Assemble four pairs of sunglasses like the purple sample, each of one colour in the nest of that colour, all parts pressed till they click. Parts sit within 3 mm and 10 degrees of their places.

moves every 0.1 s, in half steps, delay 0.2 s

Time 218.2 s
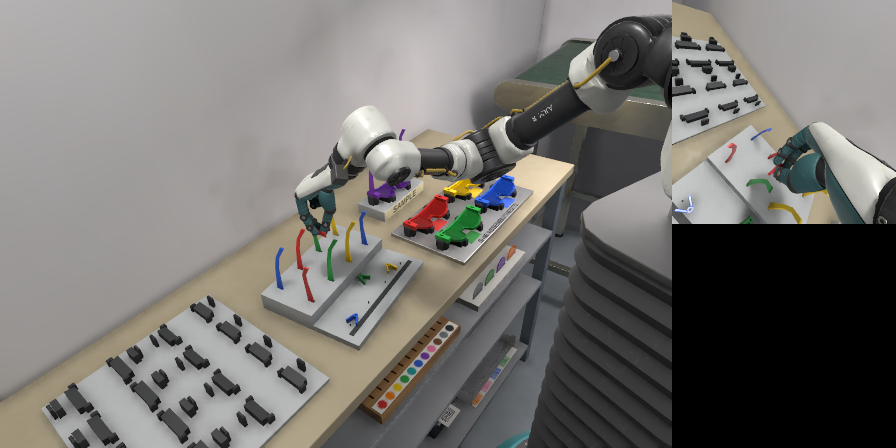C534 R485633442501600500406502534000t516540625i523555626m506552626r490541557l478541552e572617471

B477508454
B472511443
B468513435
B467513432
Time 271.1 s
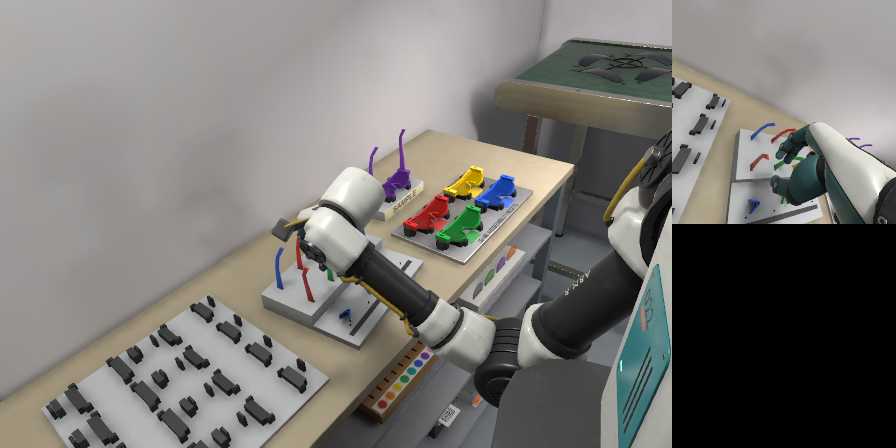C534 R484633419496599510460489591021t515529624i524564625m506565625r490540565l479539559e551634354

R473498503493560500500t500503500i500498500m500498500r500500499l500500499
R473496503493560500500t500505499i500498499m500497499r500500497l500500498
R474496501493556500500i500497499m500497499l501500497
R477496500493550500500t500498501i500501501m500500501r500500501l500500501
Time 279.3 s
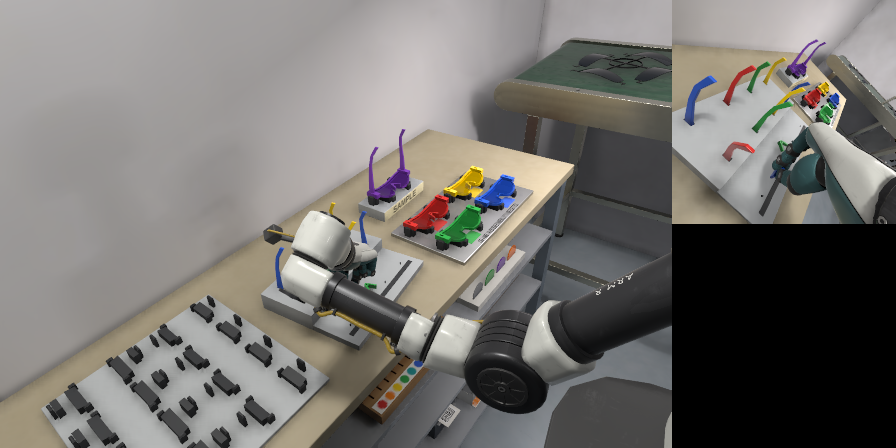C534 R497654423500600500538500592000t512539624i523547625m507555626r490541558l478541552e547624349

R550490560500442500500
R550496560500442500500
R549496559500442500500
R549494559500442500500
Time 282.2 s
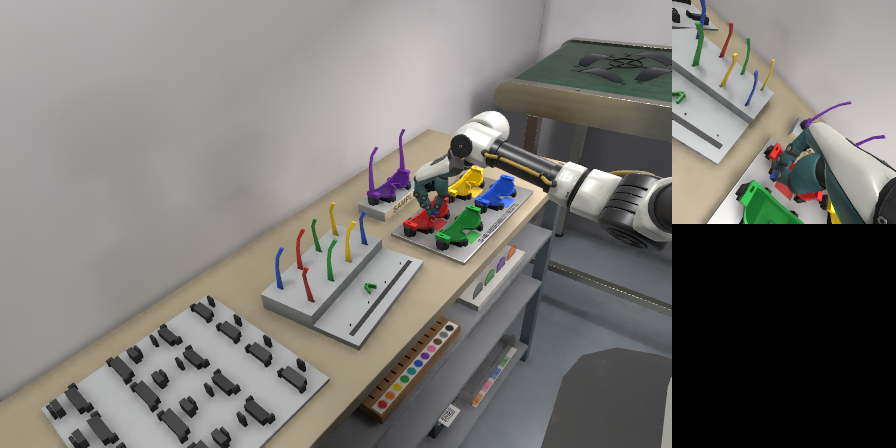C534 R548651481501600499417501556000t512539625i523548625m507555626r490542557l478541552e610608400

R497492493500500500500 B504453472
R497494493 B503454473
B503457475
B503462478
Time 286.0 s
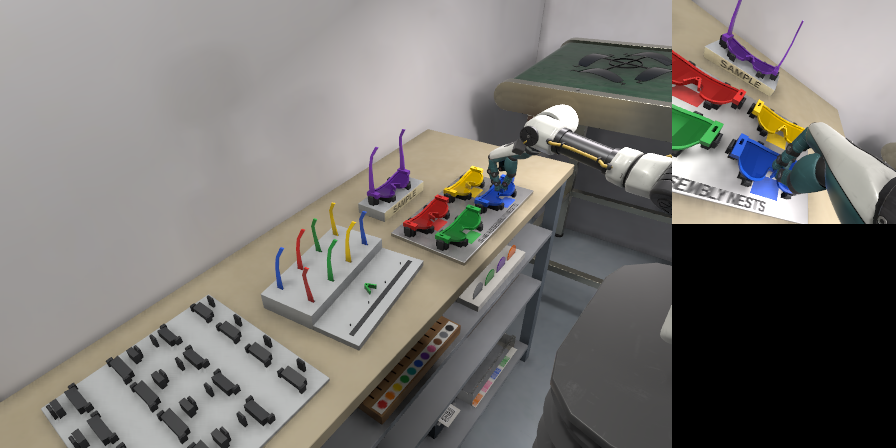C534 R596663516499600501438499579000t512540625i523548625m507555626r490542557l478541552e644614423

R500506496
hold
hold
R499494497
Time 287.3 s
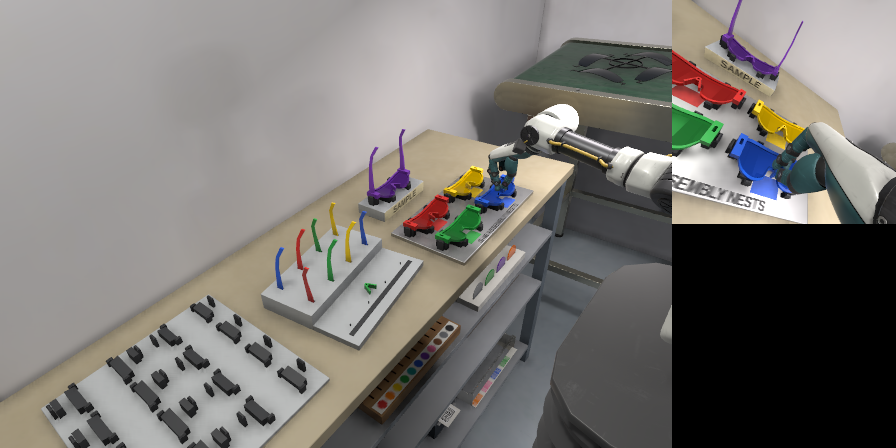C534 R597663516499600501438499578000t513539625i523548625m507555626r490542557l478541552e644614423

R500510496
R499508497
Rt506510497i499497498
hold
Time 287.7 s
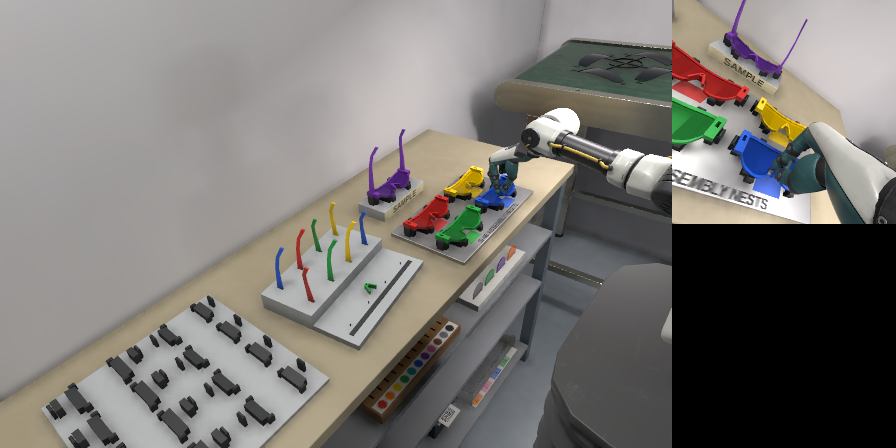C534 R597664516499600501437498577000t513539625i523548625m507555626r490542557l478541552e644615423

hold
R499494497
R499484497
R499482497
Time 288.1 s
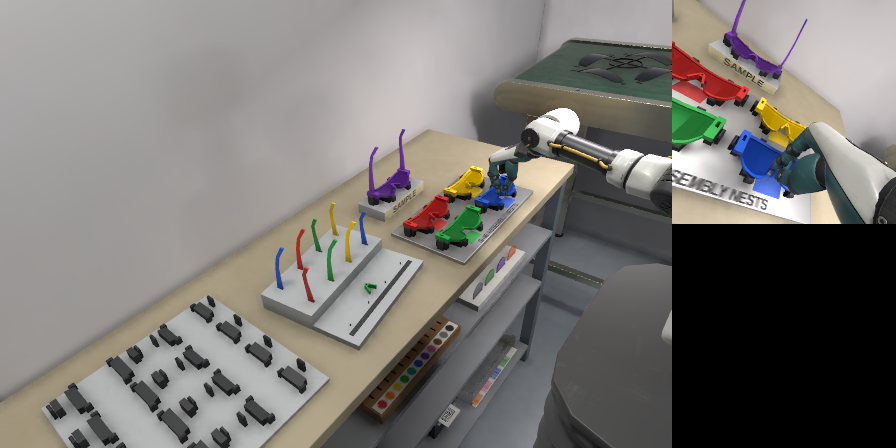C534 R597664516499600501437498577000t513539625i523548625m507555626r490542557l478541552e644615423

hold
hold
hold
hold
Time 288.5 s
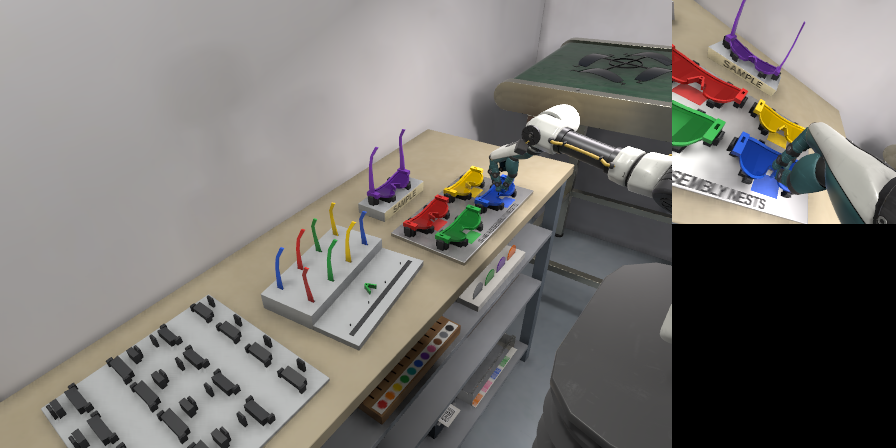C534 R597663516499600501437499578000t513539625i523548625m507555626r490542557l478541552e645614423

hold
R496502500
R495508501
R496512500
R499512497501500498500
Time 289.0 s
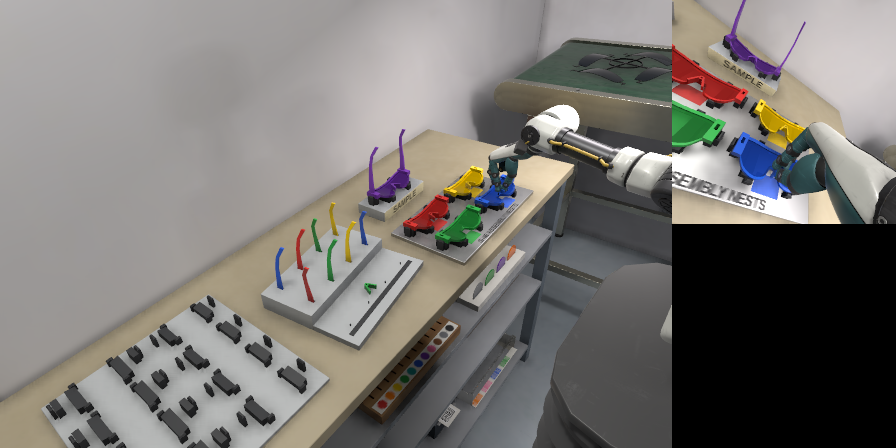C534 R596663516499600501437499577000t513539625i523548625m507555626r490542557l478541552e644614423

hold
hold
hold
hold
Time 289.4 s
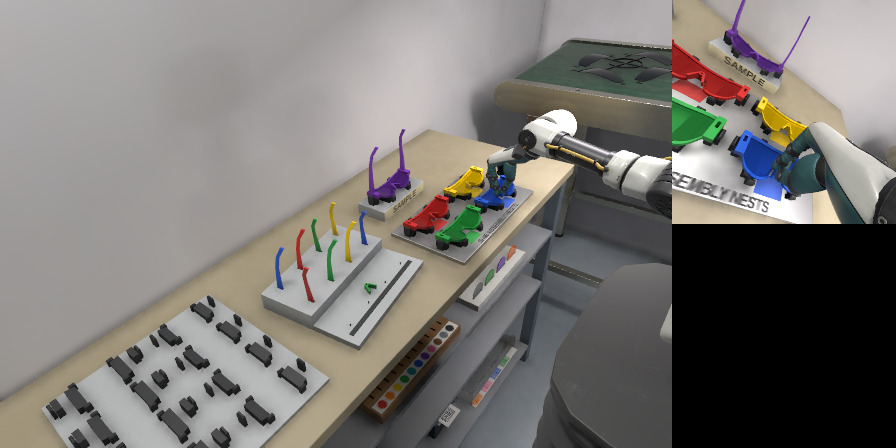C534 R596666516499600501437499577000t513539625i523548625m507555626r490542557l478541552e642615423

Rt503505499i500499500m500498499
Rt499500500i500501500m500499500
Rt500498500i500502501m500502500
Rt500496500i500504501m500504500
Rt501490500i500514501m500510500r500500502l500500502
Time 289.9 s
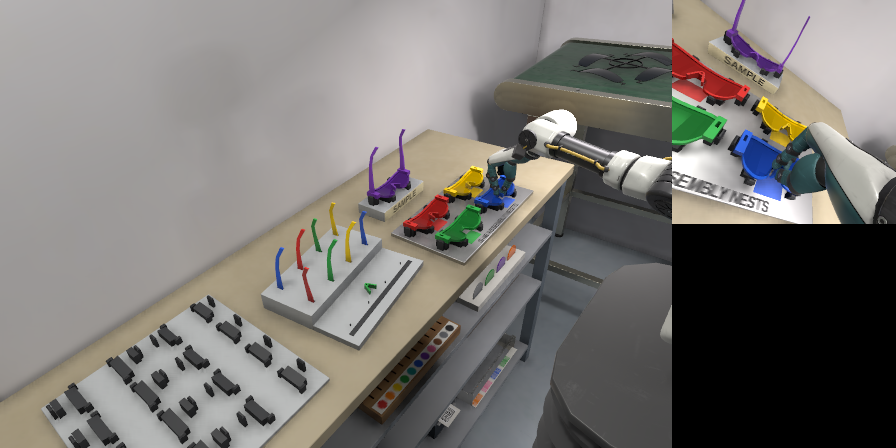C534 R596666516499600501437499577000t512538625i523548625m507555626r490542557l478541552e642615423

Rt503489499i500513499m500510499l501498503
Rt503489499i501518499m500505499r500498506l500499503
R499496497t503493499i501507499m500500499l501498504
Rt501501500i501501500m500498500r500500504l501498503
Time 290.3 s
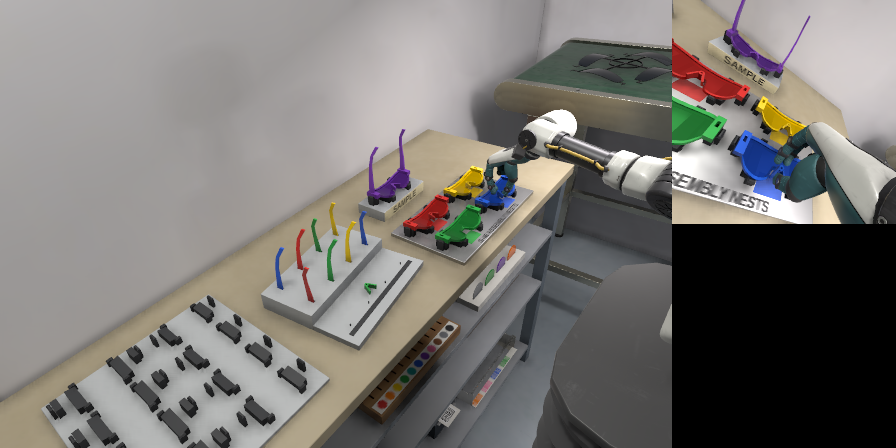C534 R596666516499600501437499577018t514530624i523559625m507565625r490542559l478540554e642615423

Rt500504501i500497500r500500502l501499503
Rt499505501r500500502
Rm500499500
Rr500500502l500500501
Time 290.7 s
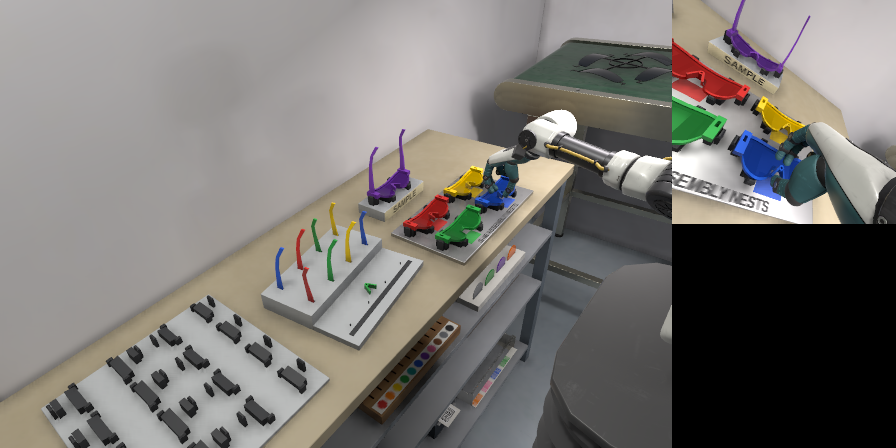C534 R596666516499600501437499577020t515529624i524563625m507563625r490541564l479539558e642615423

Rl500500501
R499494497
R499488497
R499480497
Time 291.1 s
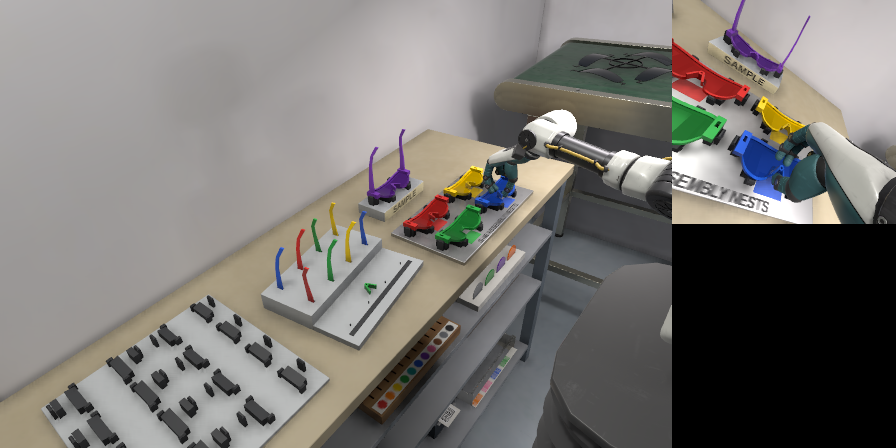C534 R596666516499600501437499577017t515531625i524563625m506563625r490541566l479539559e642615423

R501474498
R502476497
hold
hold
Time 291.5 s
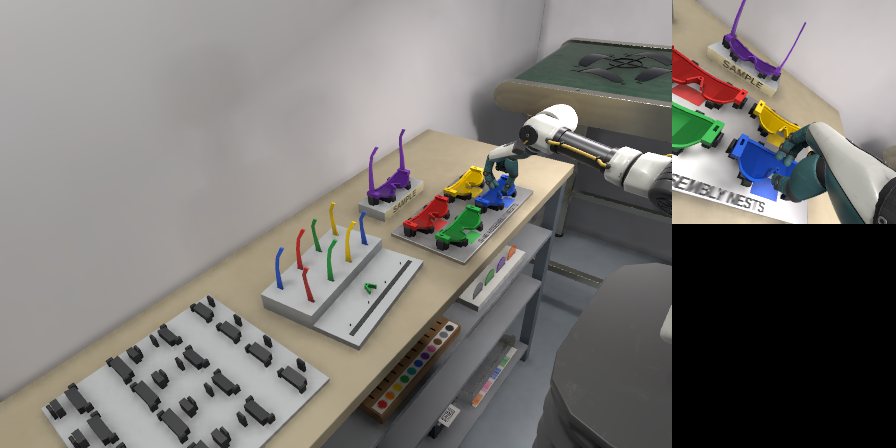C534 R596662516499600501437499577017t515531625i524563625m507563625r490541566l479539559e643614423

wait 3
Rt500499500i500501500m500502500
hold
R499498497500504500500
R502500497498512499500
R504506498498514499500
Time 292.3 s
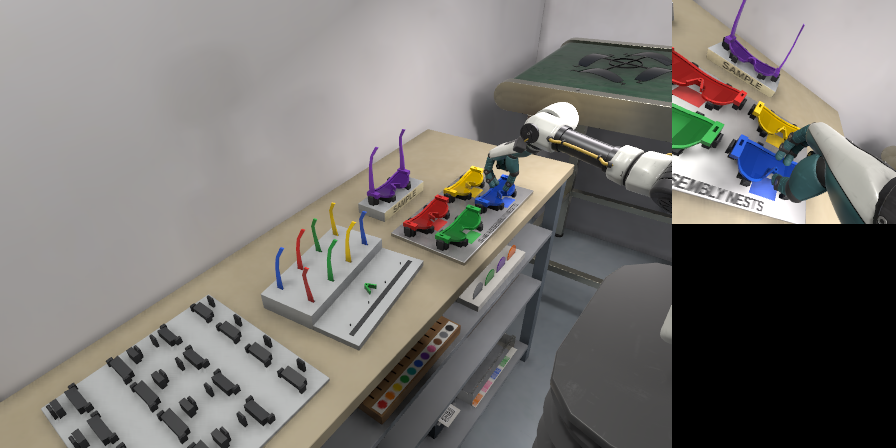C534 R596662516499600501437499577019t515530625i524564625m507564625r490541566l479539559e644614424

R502510497500508500500
R501512498
R501512498
R499508497
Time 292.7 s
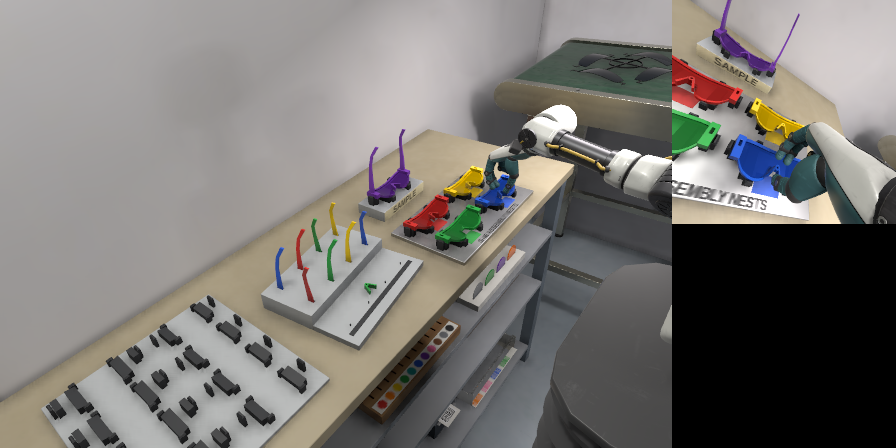C534 R597663516500600500443500582020t515530625i524564625m507565625r490541566l479539559e643615423

hold
R499498497
hold
hold
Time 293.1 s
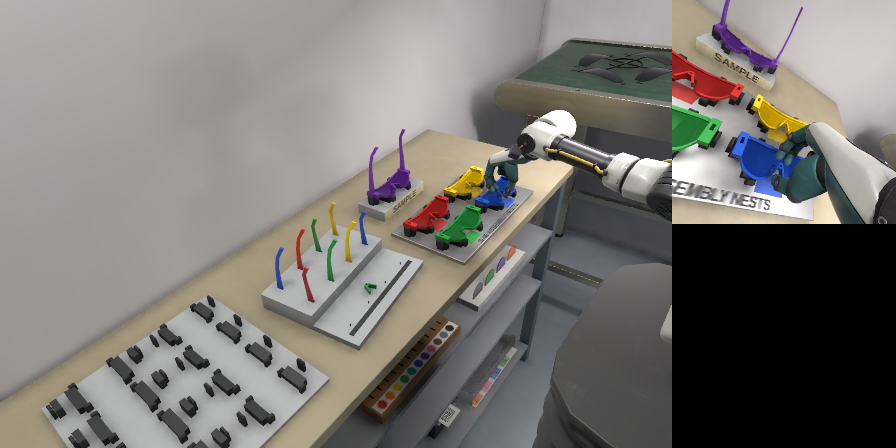C534 R597666516500600500443500582020t515530625i524564625m507565625r490541566l479539559e642616422

Rt500506500i500496500m500495500
hold
Rt500506500m500495500
Rt500505500i500496500m500495500
Rt500505500i500496500m500495500
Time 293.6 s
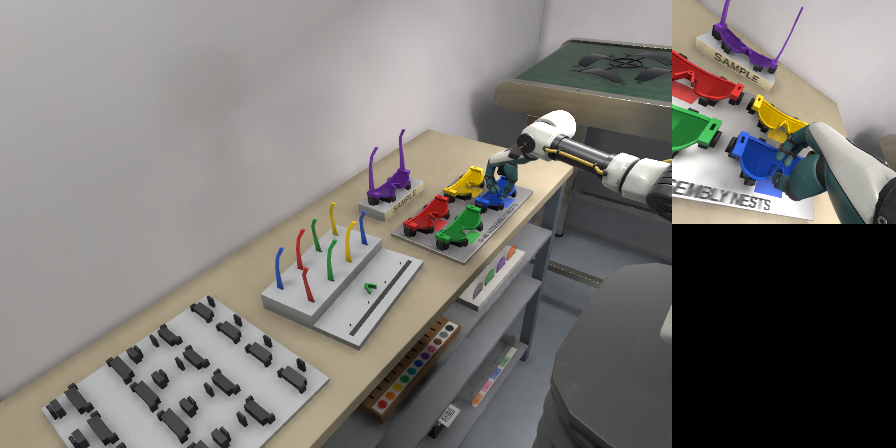C534 R597666516500600500443500582013t515534625i524561625m507561625r490541566l479539559e642616422

Rt500506499i500496500m500495500
Rt500501499i500501500m500495500
Rt501504498i499498499m500499499
Rt501509497i499496498m499498498r500500498l500501499
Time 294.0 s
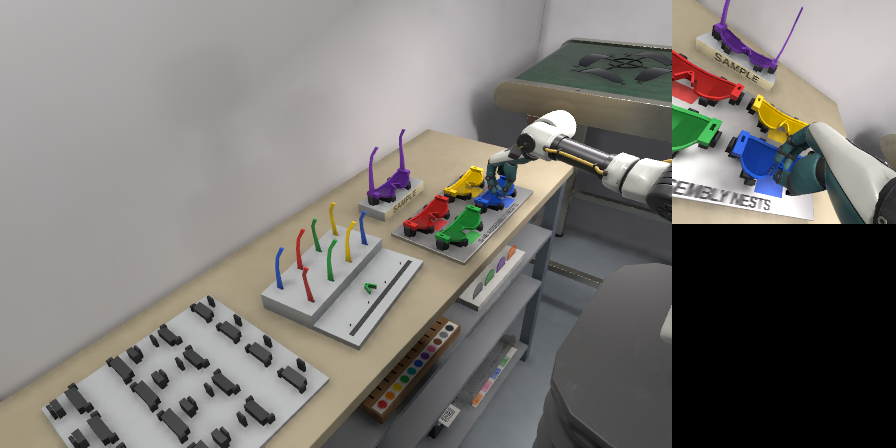C534 R597666516500600500443500582005t514537625i524558626m507556626r490541566l479539559e642616422

Rt501508498i499496499r500500497l501500497
hold
Rt500505499r500500497l501500497
R499492497500498500500t501505499r500500497
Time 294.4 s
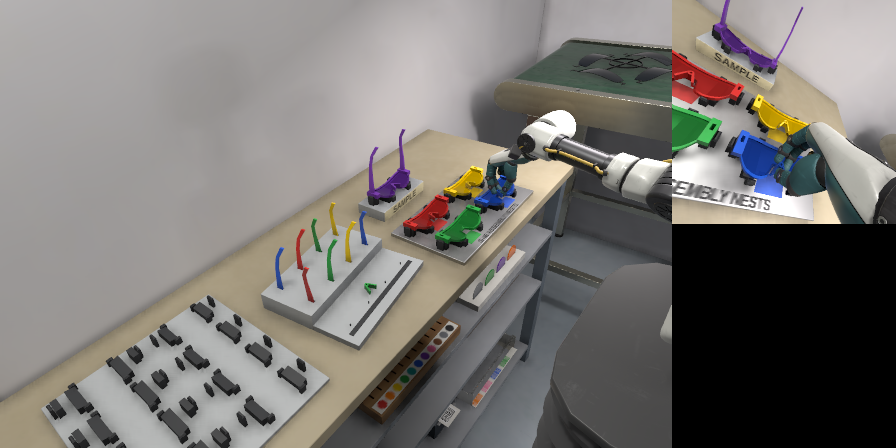C534 R597666516500600500443500582002t515539624i524558625m506554625r490541565l479539558e642616422

R499488497500492500500
R499486497500484500500t501505498r500501498l500501499
R499490497500472500500r500501498l500501499
R501496498500470500500
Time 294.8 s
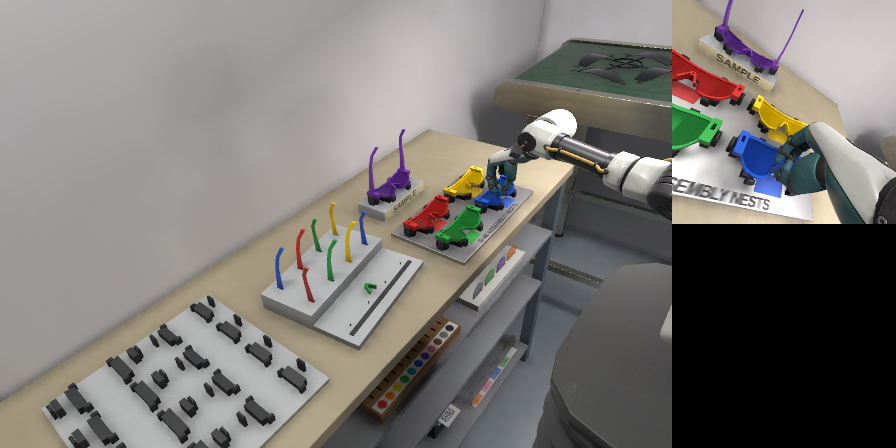C534 R597665516500600500441500580001t515540624i523558625m506554624r490540561l479539555e643615423

R500502500500480500500t500505499l500501499
R499504497500490500500
Rr500501499
Rt500506498m500498500
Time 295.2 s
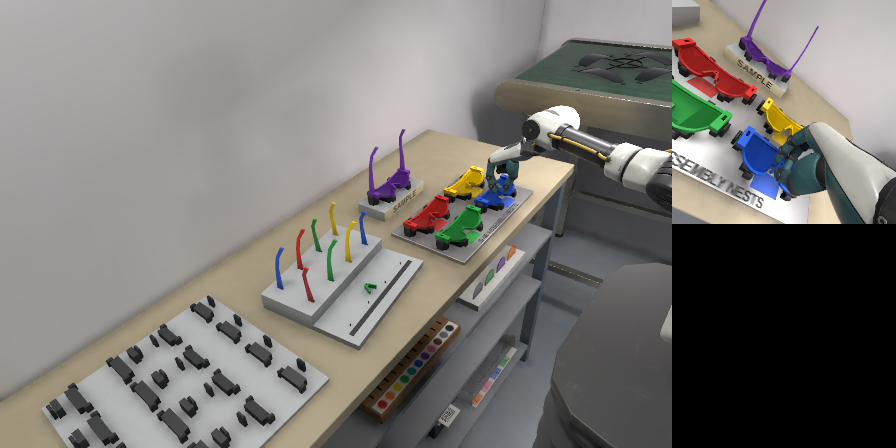C534 R597665516500600500427500568001t515540624i524558625m506554624r490541560l479540554e642613425

hold
hold
hold
hold
